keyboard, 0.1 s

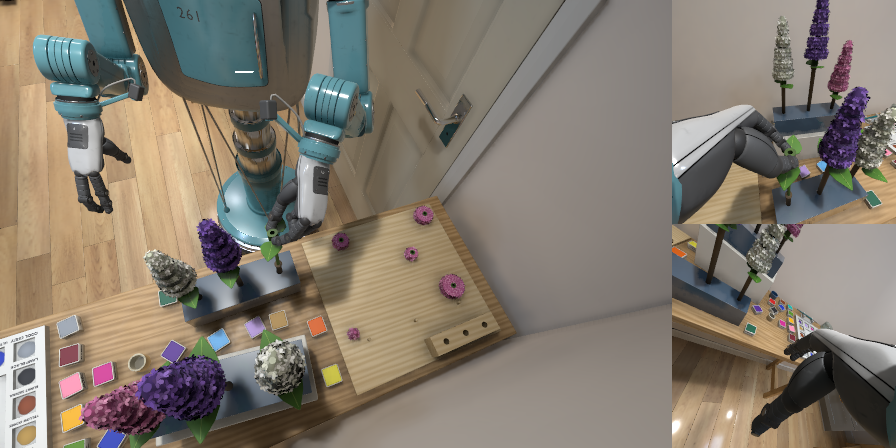R -387 590 363, 0 100 0, -7 0 -100, 96, tips 15 -12 123, 21 106 124, 4 106 125. L -52 492 224, -58 77 -26, -42 0 91, 1, tips 16 -36 124, 16 -60 125, 7 -45 62. Base. Camera 761, 9 89 44, 100 -10 0

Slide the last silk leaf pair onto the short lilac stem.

L> x1
